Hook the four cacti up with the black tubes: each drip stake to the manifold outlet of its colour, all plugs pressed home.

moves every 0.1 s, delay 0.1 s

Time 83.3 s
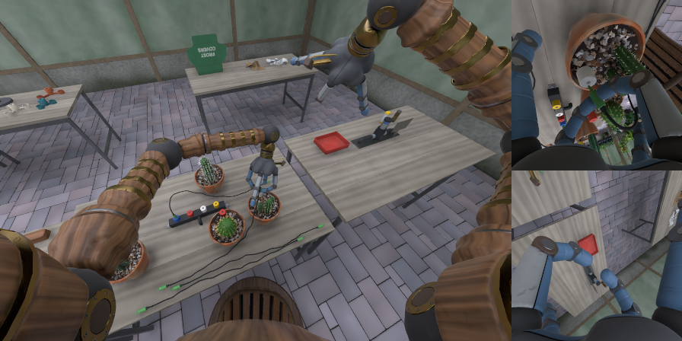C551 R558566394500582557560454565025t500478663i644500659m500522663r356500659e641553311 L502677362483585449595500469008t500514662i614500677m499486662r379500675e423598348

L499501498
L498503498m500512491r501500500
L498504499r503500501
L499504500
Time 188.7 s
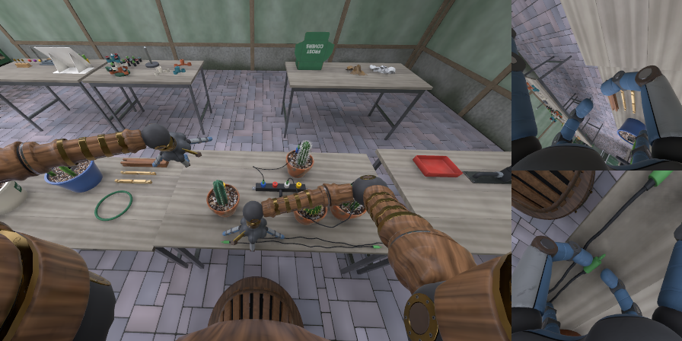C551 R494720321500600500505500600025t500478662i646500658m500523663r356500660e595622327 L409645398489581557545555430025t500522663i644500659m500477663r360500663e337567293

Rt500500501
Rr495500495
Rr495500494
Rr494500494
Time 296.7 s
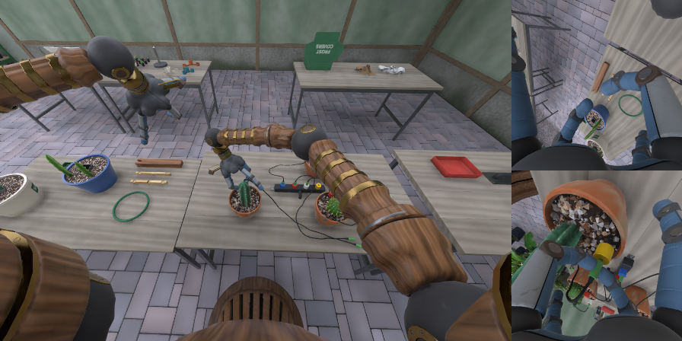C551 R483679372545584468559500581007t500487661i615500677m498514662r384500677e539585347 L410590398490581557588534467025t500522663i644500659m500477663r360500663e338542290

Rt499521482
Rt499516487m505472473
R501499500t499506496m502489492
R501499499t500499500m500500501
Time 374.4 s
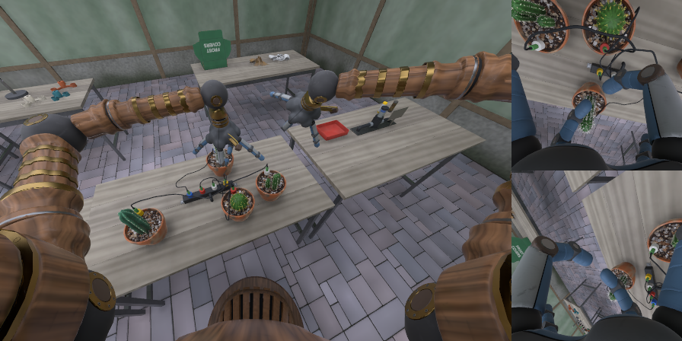C551 R539610411493580560425536444024t500478663i646500657m500522663r354500657e631530316 L467633377503600506472507404031t500526663i646500658m500475663r354500657e369568331

L499502500511534502500e493506494
L499502501511534503500
L499503501511534504500
L499503501511533506500
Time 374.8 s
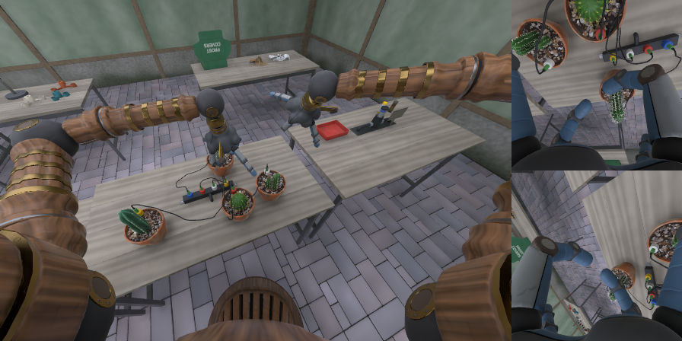C551 R539610411493580559425536444024t500478663i646500657m500522663r354500657e631529316 L467634378506598520428518433031t500526663i646500658m500475663r354500657e365569328

L499503500511533507500
L500502501511533508500e493489495
L499502502511532509500
L499502502510532510500
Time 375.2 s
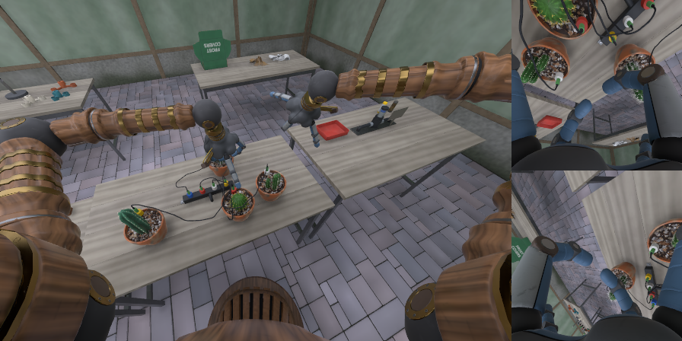C551 R539610411493580559425536444024t500478663i646500657m500522663r354500657e631529316 L467635380507594533403514480031t500526663i646500658m500475663r354500657e362564326

L499502503510532511500
L499502504510531512500e500484499
L498502505509530513500e501480500
L498502507509530514500e501481500
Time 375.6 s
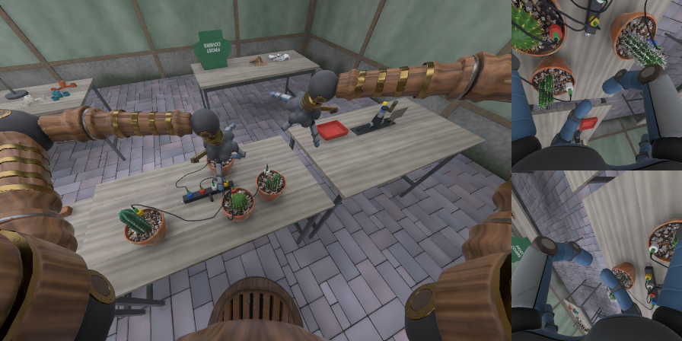C551 R539611411493580560425536444024t500478663i646500657m500522663r354500657e631530316 L466637383509590543404495529031t500526663i646500658m500475663r354500657e361558325

L498503510508530514500e504482501
L498505512507529515500
L497507516507528515500
L497510518508528515500
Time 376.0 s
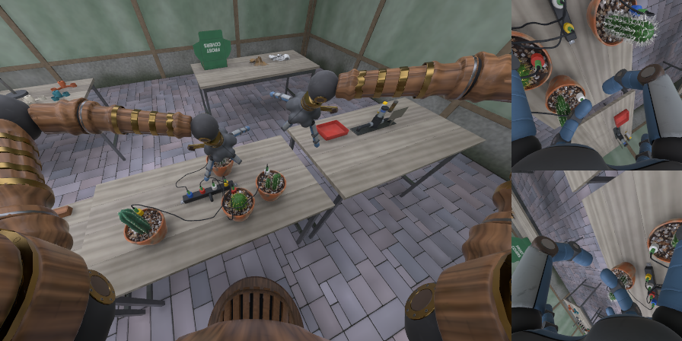C551 R539610411493580560425536444024t500478663i646500657m500522663r354500657e631529316 L465639389509587549430471565031t500526663i646500658m500475663r354500657e363550325

L497511516508527515500
L497511512508524515500
L498509507507519512500e508491505
L500506502505513508500
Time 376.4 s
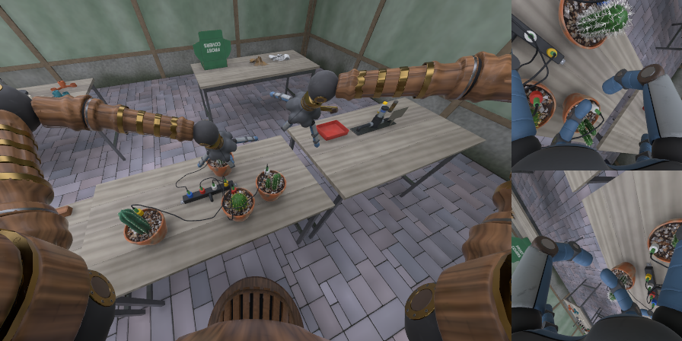C551 R539610411493580559425536444024t500478663i646500657m500522663r354500657e631529316 L464644395510583555466451580031t500526663i646500658m500475663r354500657e366545327

L500503499503507504500
hold
hold
hold
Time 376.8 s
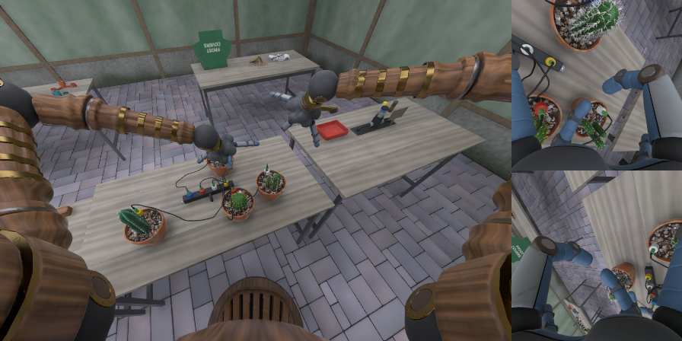C551 R539610411493580560425536444024t500478663i646500657m500522663r354500657e631529316 L464645396510582557473448581031t500526663i646500658m500475663r354500657e366544327

hold
hold
hold
hold
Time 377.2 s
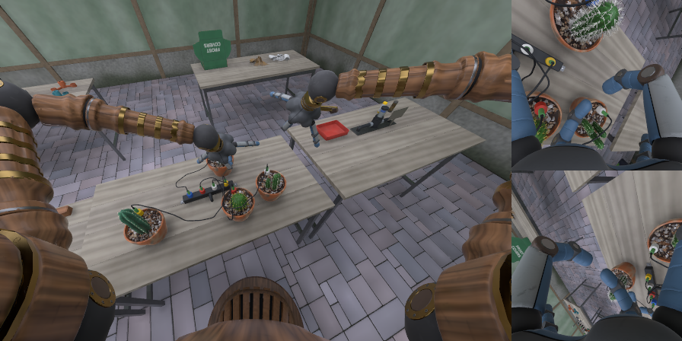C551 R539610411493580559425536444024t500478663i646500657m500522663r354500657e631529316 L464645395510582557473448581031t500526663i646500658m500475663r354500657e366544327

hold
hold
hold
hold
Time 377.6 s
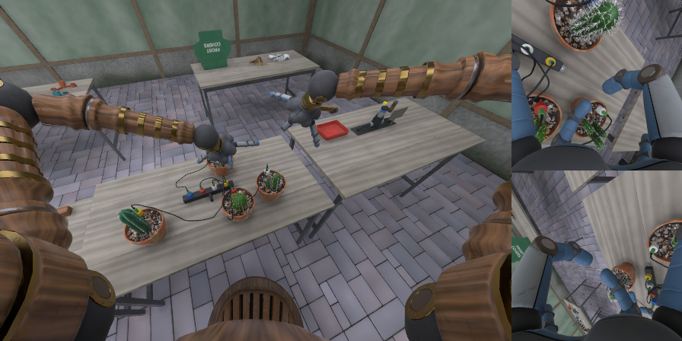C551 R539610411493580559425536444024t500478663i646500657m500522663r354500657e631529316 L464645395510582557473448581031t500526663i646500658m500475663r354500657e366544327

done
